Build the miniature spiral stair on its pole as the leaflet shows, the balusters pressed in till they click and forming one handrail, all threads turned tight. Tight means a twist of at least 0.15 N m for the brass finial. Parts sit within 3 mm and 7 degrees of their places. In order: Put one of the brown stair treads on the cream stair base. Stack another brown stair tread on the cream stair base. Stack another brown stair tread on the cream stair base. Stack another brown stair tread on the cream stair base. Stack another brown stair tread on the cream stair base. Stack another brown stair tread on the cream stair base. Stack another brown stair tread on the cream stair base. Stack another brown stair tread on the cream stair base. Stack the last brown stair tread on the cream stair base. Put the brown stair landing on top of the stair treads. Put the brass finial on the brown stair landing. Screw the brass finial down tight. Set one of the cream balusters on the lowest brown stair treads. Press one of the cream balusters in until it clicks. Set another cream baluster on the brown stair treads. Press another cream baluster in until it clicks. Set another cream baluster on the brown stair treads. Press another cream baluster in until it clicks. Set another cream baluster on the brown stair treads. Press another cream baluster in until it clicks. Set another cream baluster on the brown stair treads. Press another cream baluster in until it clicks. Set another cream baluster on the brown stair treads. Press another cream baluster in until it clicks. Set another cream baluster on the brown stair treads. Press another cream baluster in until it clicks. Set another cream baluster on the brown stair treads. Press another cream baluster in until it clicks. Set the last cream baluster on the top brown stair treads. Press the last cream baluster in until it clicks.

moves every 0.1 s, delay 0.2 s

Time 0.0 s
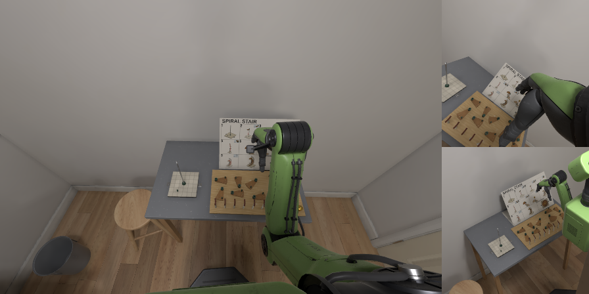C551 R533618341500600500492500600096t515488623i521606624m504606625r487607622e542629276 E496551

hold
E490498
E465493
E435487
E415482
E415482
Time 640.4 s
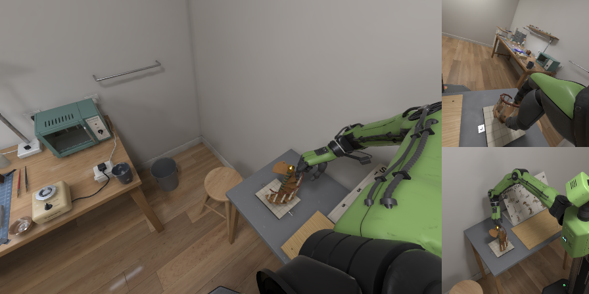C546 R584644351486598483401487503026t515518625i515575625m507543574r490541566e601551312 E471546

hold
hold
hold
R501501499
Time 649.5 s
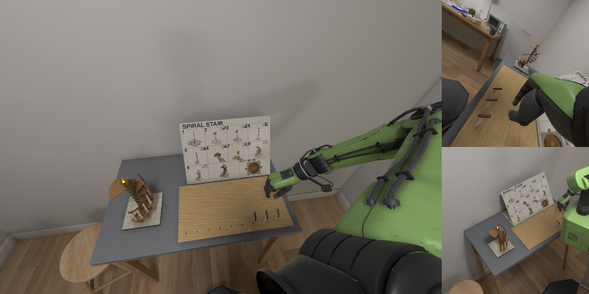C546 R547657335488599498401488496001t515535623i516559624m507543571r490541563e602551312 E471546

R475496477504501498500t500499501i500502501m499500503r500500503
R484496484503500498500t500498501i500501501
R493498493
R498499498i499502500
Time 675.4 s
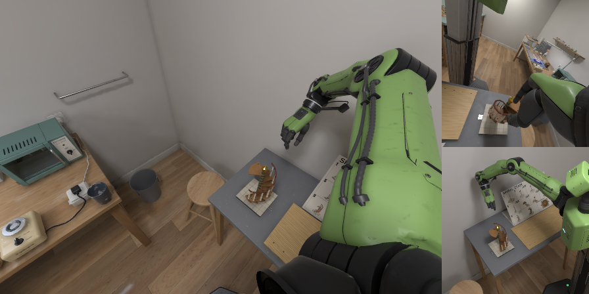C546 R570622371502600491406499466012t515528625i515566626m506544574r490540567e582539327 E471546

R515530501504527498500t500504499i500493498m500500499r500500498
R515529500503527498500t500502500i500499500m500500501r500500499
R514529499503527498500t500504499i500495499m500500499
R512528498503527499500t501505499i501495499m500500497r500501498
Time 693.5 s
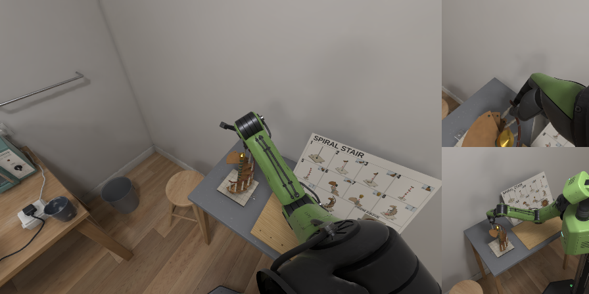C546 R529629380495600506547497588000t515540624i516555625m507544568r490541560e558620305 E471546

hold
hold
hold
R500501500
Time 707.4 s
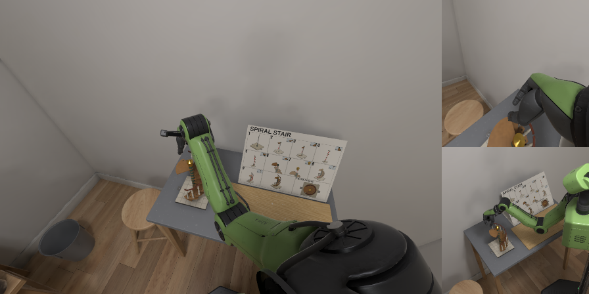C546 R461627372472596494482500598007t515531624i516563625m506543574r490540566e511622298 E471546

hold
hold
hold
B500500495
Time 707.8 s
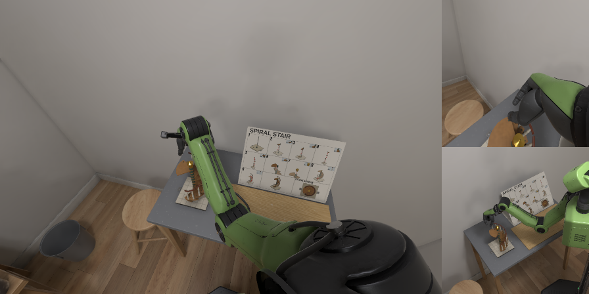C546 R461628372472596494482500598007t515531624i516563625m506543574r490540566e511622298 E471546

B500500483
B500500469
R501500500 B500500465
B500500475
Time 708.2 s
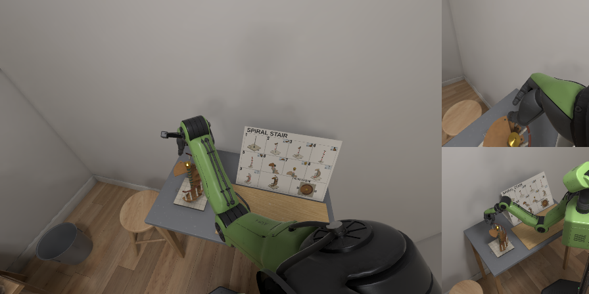C546 R461628372472596495482500598007t515531624i516563625m506543574r490540566e511622298 E471546

hold
R498500499
hold
hold
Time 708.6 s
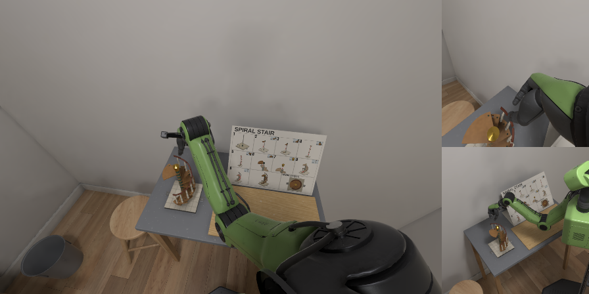C546 R461628372471596495482500598007t515531624i516563625m506543574r490540566e511622298 E471546

hold
hold
hold
hold
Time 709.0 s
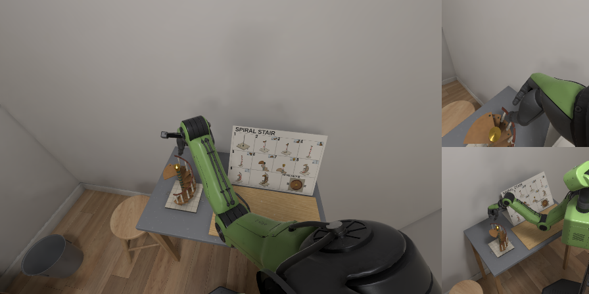C546 R461628372472596494482500598007t515531624i516563625m506543574r490540566e511622298 E471546

R505503498499502500500t500502500i500498500
R513507496497506500500t501506499i501494499m500500497r500500498
R525514492494511501500t500502500i500499500m500500499r500501500
R536520488492516501500t500505499i500495499m500500498r500500499
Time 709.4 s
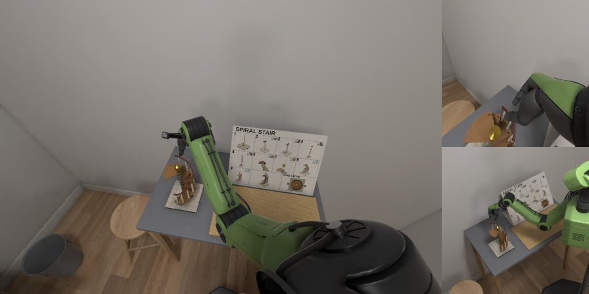C546 R464629371471596494486502599005t515532624i516561625m506543574r490540566e513623298 E471546

R544524484491519500500t499498501i499502501m500500502r500500501
R548526482490522500500
R549526480491523500500
R548525478491523499500
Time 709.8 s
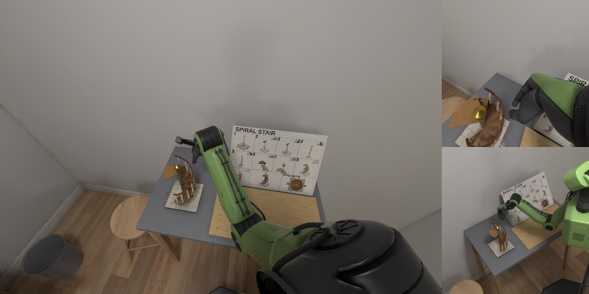C546 R480639365468594490513515598003t515534624i516560625m506543574r490540566e526629292 E471546

R548523477492523498500
R549522476493524498500
R549521474494524497500
R548520473495524497500
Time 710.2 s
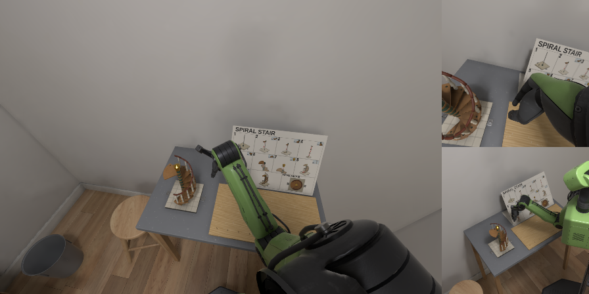C546 R503650354466594492549525583004t515533625i515561626m506543574r490540566e543633284 E471546

R548519473496524496500
R548518472497524496500
R548516471498524495500
R548514471499524495500
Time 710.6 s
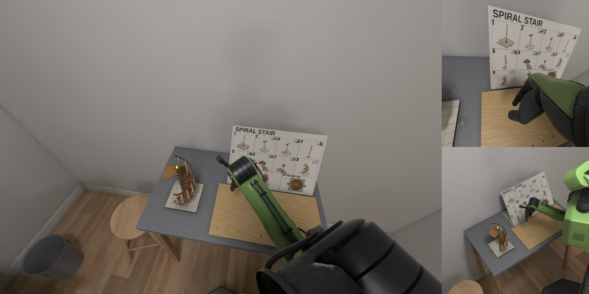C546 R521657344468595498573526563005t515533625i515561626m506543574r490540566e561632275 E471546

R548513471500524494500
R548512470501524494500
R548511470503523493500
R548509469503522492500
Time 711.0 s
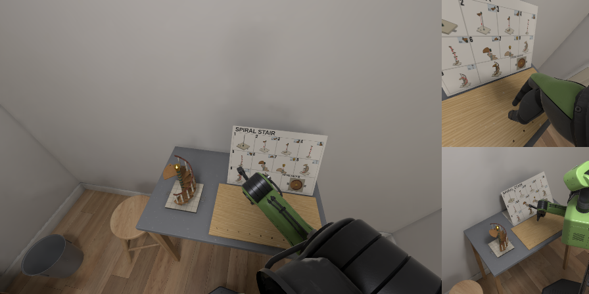C546 R542663332477597508592519533005t515533625i515561626m506543574r490540566e578627266 E471546

R548508469504522492500
R548507470505521492500
R548505470506520491500
R548504470507519491500
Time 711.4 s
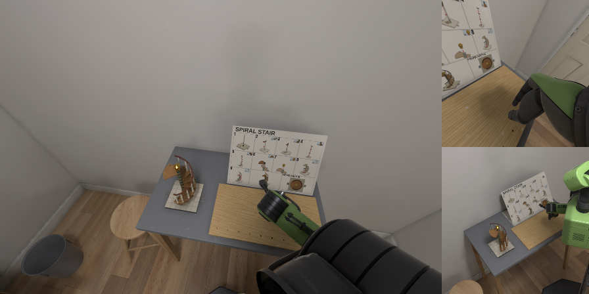C546 R563667320492598519600507503005t515533625i515561626m506543574r490540566e593617257 E471546

R545503471507517491500
R541502474507515492500
R531500480505511493500
R520500487503507495500
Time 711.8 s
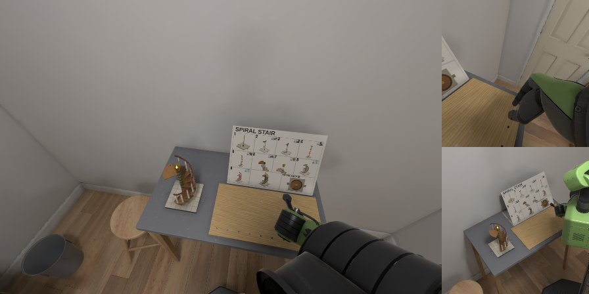C546 R584668307512595530597495477005t515533625i515561626m506543574r490540566e604605252 E471546

R510500494502504498500
R503500498
hold
hold
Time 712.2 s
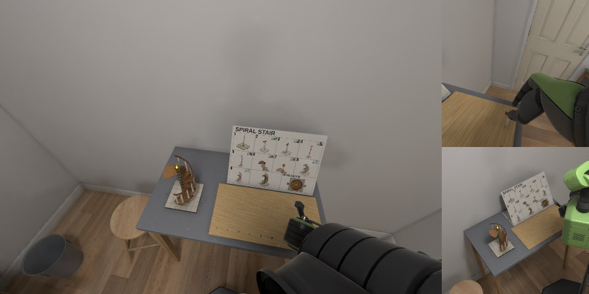C546 R588668305516593532596493472005t515533625i515561626m506543574r490540566e607601251 E471546

R500502500
R500509500e499510500
R500517500e500518500
R499521500e500523500
R499518500e500520501
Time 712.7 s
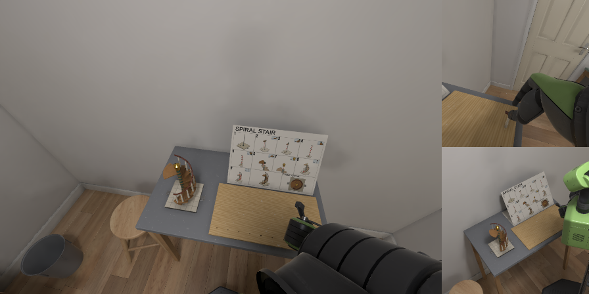C546 R589668305516593532596493472005t515533625i515561626m506543574r490540566e607601251 E471546

R499511500e500513501
hold
hold
hold
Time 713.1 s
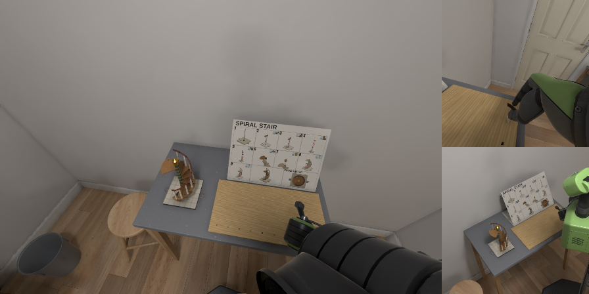C546 R588668305516593532596493472005t515533625i515561626m506543574r490540566e607601251 E471546

hold
Rt500506500i500495500
Ri501494500
Rt500506500i501493500
Rt500506499i501493499
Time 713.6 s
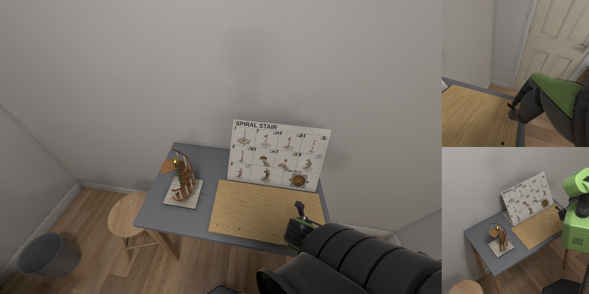C546 R588668305516593532596493472000t515536625i516558626m506543574r490540566e607601251 E471546

Rt501504499i501496499
Rt501508497i501492497m500500497r500500498
Rr500500497
Rt501509497i501491497m500500497
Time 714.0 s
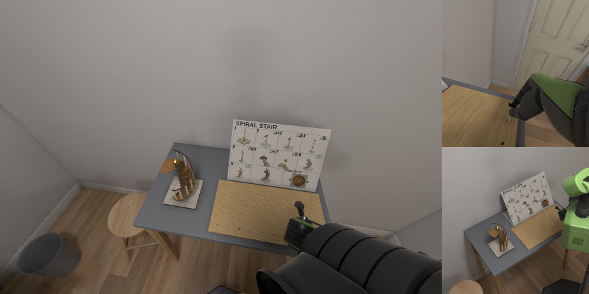C546 R588668305516593532596493472000t515538625i516555626m506543574r490540565e607601251 E471546

Rm500500497r500500497
Rm500500497r500500497
hold
Rm500500497r500500497
R500496500e500497500
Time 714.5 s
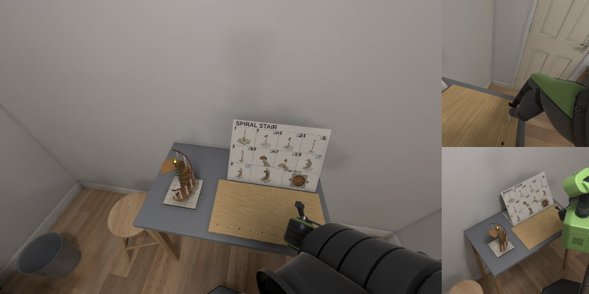C546 R588668305516593532596493472000t515539624i516554626m506543569r490540561e607601251 E471546

R500488500m500500497r500501498e500489500
R500480500e500481500
R500475500e501476501
R501471500m500501498r500501499e502474502
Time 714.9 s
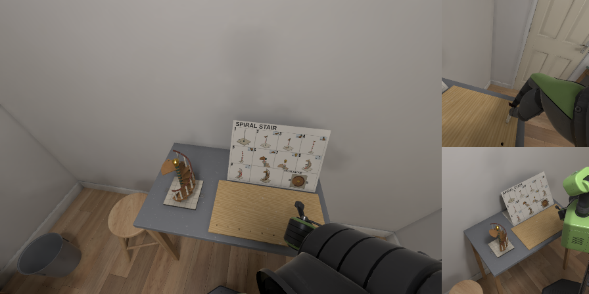C546 R588668305516593532596493472000t515539624i516554626m506544566r490541558e607600251 E471546

R501471500e502475502
R500474500e501477501
R500476501e500478500
R500477501e500478500
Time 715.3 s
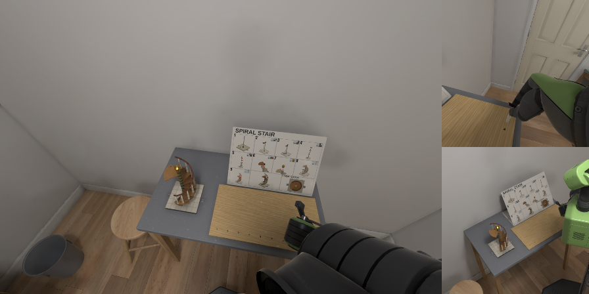C546 R588666305517593532596493472000t515539624i516554626m506545564r490542557e608599252 E471546

R501479500e499478500
R501484500e498481498
R501492500
hold
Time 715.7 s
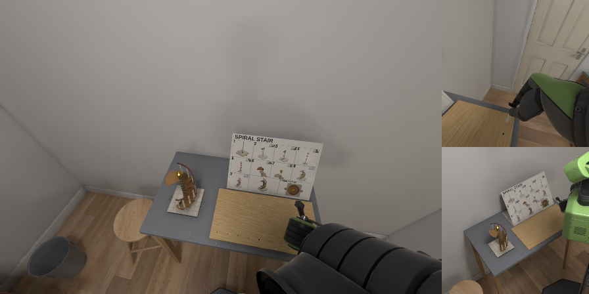C546 R588667305516593532596493472000t515539624i516554626m506545564r490542557e607600251 E471546

hold
hold
hold
R499497500
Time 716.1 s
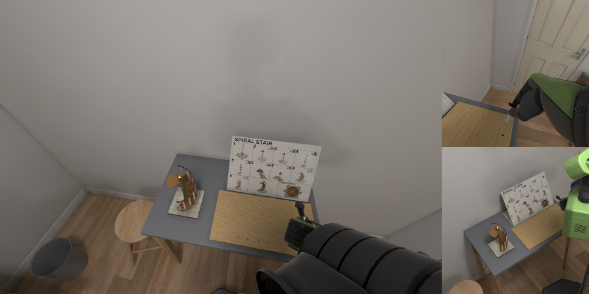C546 R589668305516593532596493472000t515539624i516554626m506545564r490542557e607601251 E471546

R499492500e500493500
R500484500e499485500
R501479500e500479500
R500481500e500481500
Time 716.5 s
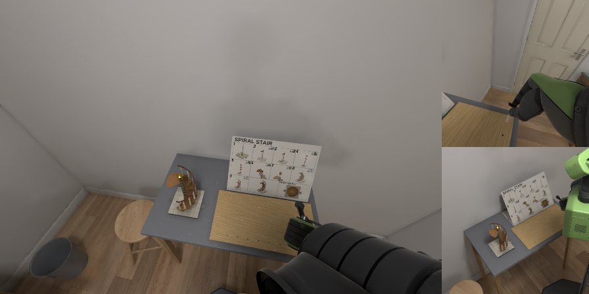C546 R588668305516593532596493472000t515539624i516554626m506545564r490542557e607600251 E471546

R500487500e500488500
hold
hold
hold
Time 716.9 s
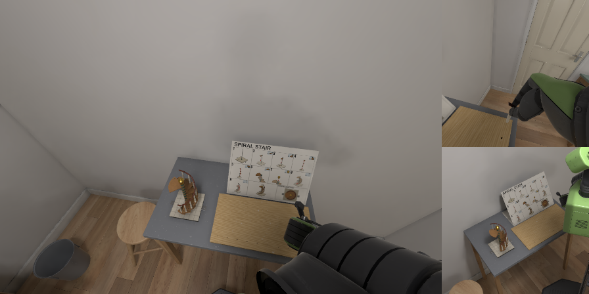C546 R589668305516593532596493472000t515539624i516554626m506545564r490542557e607601251 E471546

hold
hold
B500500507
B500500519
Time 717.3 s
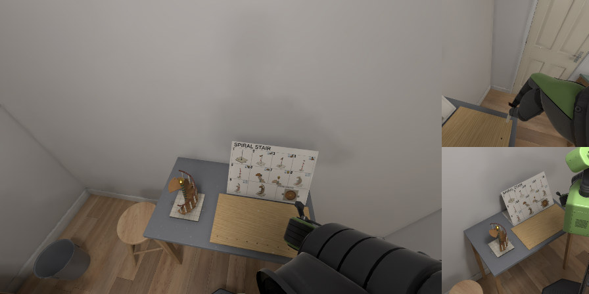C546 R588668305516593532596493472000t515539624i516554626m506545564r490542557e607601251 E471546

B500500534
B500500548
B500500560
R499500501 B500500568
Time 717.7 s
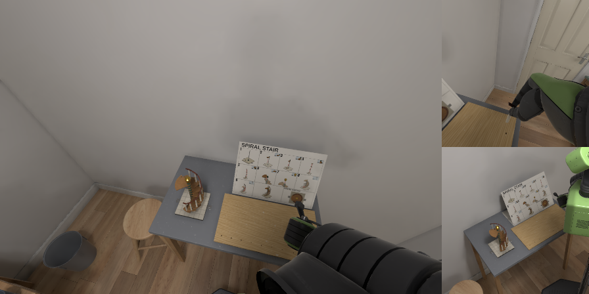C546 R588668305516593532596493472000t515539624i516554626m506545564r490542557e607601249 E471546

B500500573
R499499500 B500500575
B500500574
B500500570
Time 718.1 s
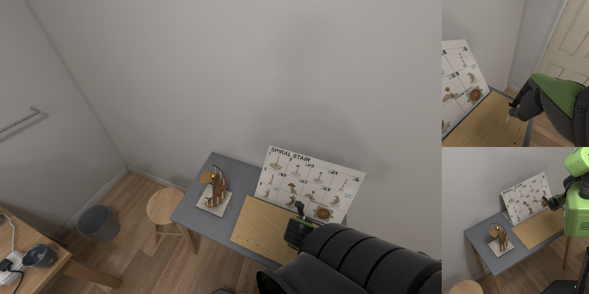C546 R588668305516593532596493472000t515539624i516554626m506545564r490542557e607601251 E471546

B500500563
B500500552
B500500539
R501500499 B500500525
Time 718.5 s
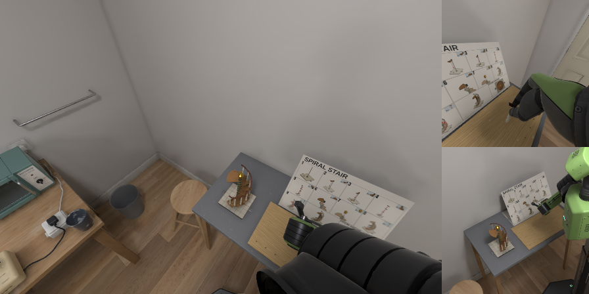C546 R588668305516593532596493472000t515539624i516554626m506545564r490542557e607602251 E471546

B500500511
R501500498
hold
hold
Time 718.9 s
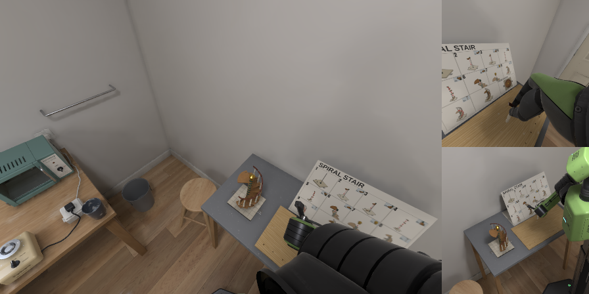C546 R588668305516593532596493472000t515539624i516554626m506545564r490542557e607601251 E471546

hold
hold
R503493509501497498500
R506484519503494496500
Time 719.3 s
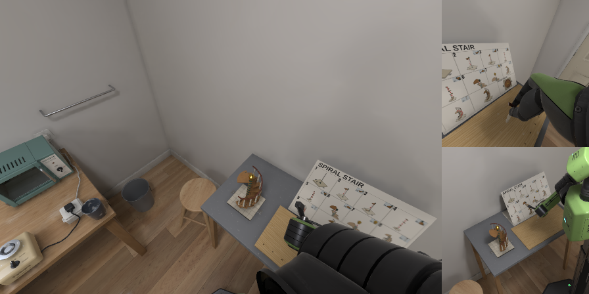C546 R588668305516593532596493472000t515539624i516554626m506545564r490542557e607601251 E471546

R508475531505491494500
R509469540506488492500
R506466545507485491500
R503466546507484492500
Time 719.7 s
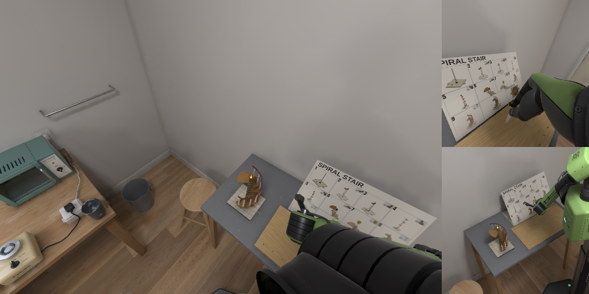C546 R592659317519590540598486484000t515539624i516554626m506545564r490542557e612594262 E471546

R498466547506483492500
R493467547506482492500
R488469547505480493500
R483472546504479494500
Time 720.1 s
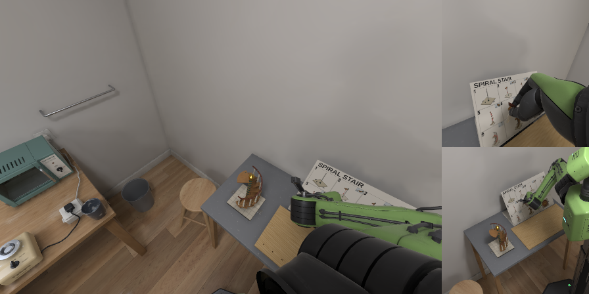C546 R590643340517583554596474510000t515539624i516554626m506545564r490542557e615579280 E471546

R477475546503478495500
R472478545502477495500
R467483543499475495500
R463487541497475496500
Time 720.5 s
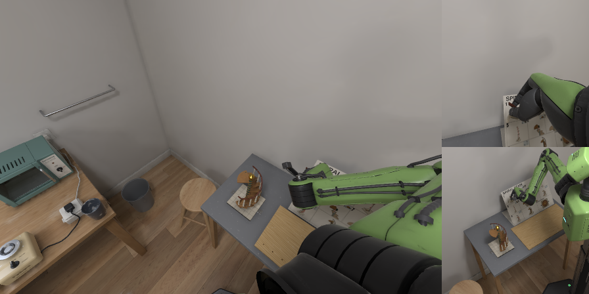C546 R579633359504580560586466539000t515539624i516554626m506545564r490542557e610561299 E471546

R459492537496474497500
R457497533494474497500
R456502527492474497500
R456505523490474497500
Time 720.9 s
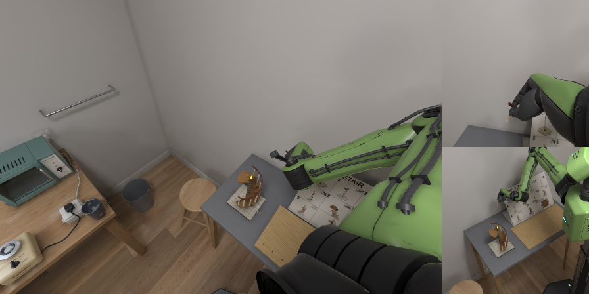C546 R564630372489583554566466567000t515539624i516554626m506545564r490542557e599546315 E471546

R458507517488475497500
R460509512488476497500
R464510507487478497500
R469510504487480498500
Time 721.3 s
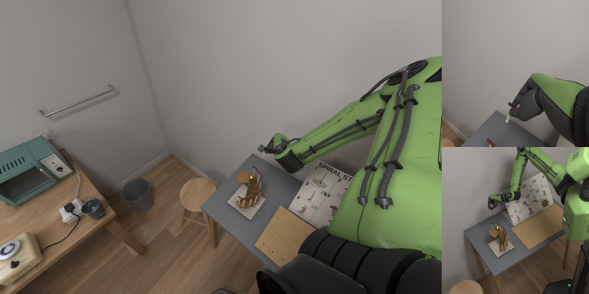C546 R546634379477591533536476590000t515539624i516554626m506545564r490542557e585536325 E471546

R477508501490485498500
R486506499493491499500
R494503499496496500500
R498500499
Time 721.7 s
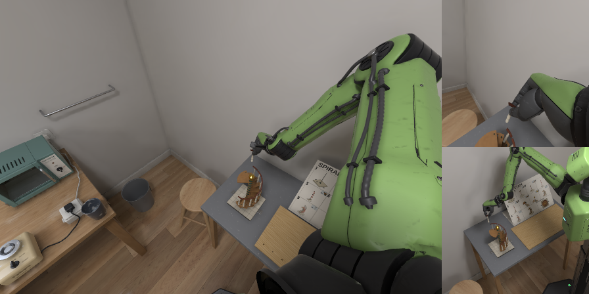C546 R536638379475596514514490598000t515539624i516554626m506545564r490542557e576531329 E471546

Rt502508498
hold
R500499500
R499497501500499500500
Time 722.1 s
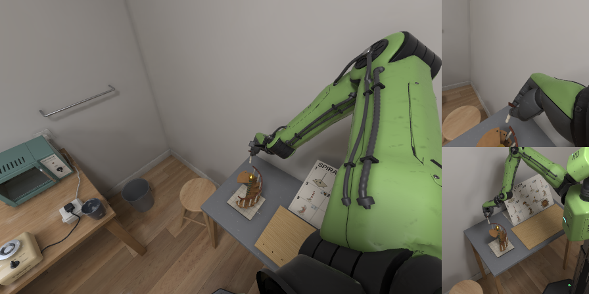C546 R535638379474596512513491599000t515539625i516554626m506545564r490542557e575531330 E471546

R498496501500498500500
R499497500500498500500
hold
hold
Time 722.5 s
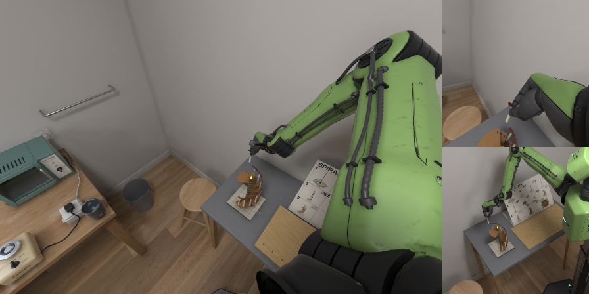C546 R534637379474596512511491599000t515539625i516554626m506545564r490542557e576531329 E471546

hold
R499502500
R500508500e499508500
R500516500e500517500
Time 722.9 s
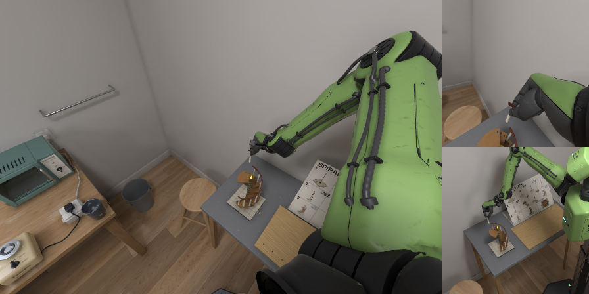C546 R534637379474596511511491599000t515539625i516554626m506545564r490542557e576531329 E471546

R500524500e497522502
R500528500e492523504
R500528500e494524503
R500525500e497523501
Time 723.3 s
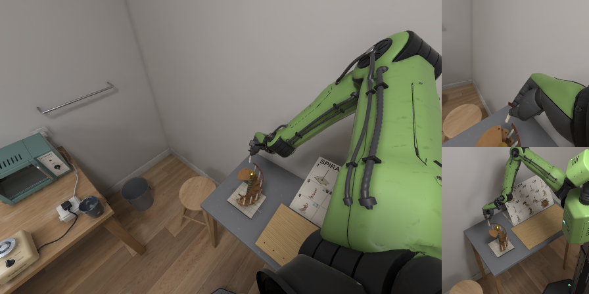C546 R534638379474596511511492599000t515539625i516554626m506545564r490542557e575531330 E471546

R500523500e499522501
R500520500e502522499
R500514500e506518496
hold
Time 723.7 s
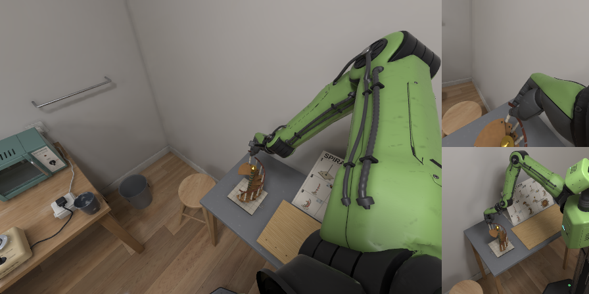C546 R534638379474596511511491599000t515539625i516554626m506545564r490542557e575531330 E471546

hold
hold
hold
hold
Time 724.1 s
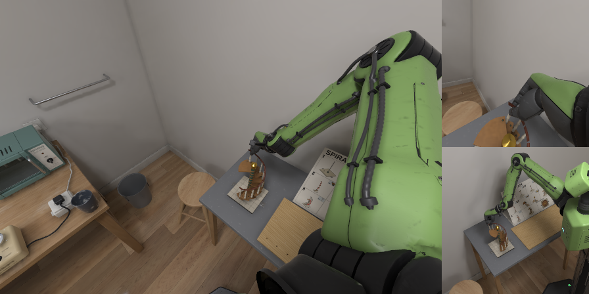C546 R534637379474596512511491599000t515539625i516554626m506545564r490542557e576531329 E471546

R501501500
R501502499500500499500
hold
hold
hold
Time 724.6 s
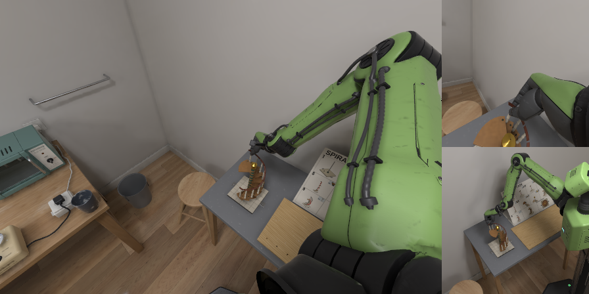C546 R535637379474596512511491599000t515539625i516554626m506545564r490542557e576531329 E471546

R500501500
R500504500e501504500
R500505500e501506499
Re501504499
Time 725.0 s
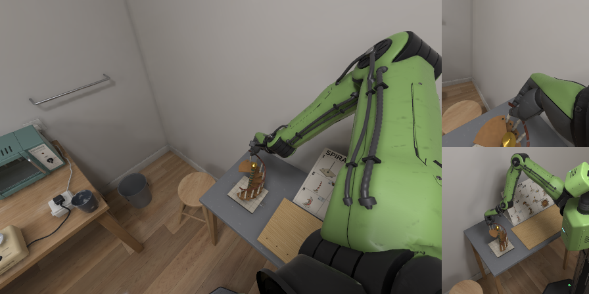C546 R535637379475596512511491599000t515539625i516554626m506545564r490542557e576531329 E471546

hold
hold
Rt500504499i501496499
Rt500501500i500499500
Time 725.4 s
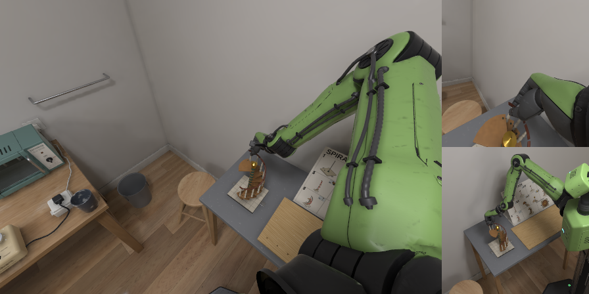C546 R535637379474596512511491599000t515539625i516554626m506545564r490542557e576531329 E471546

Rt500498500i500501500
Rt500497500i499503500
Rt500496499i499504499
Rt500493499i499508499m500500502r500499502
